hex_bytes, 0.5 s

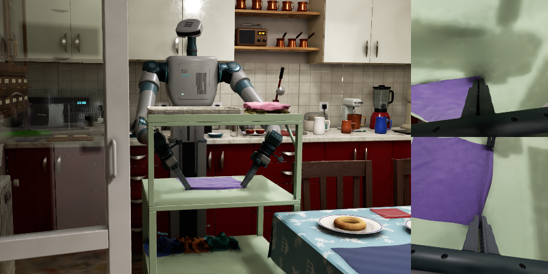R -81 483 2106, 54 84 11, 20 0 -98, 5. L 187 484 2156, -54 83 -11, 20 0 -98, 2. Base. Camera 1301, 0 12 99, 100 -1 0

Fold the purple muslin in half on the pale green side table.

83E7AD7A4745804783FA17BD7A779773D7FE884FCE800800800
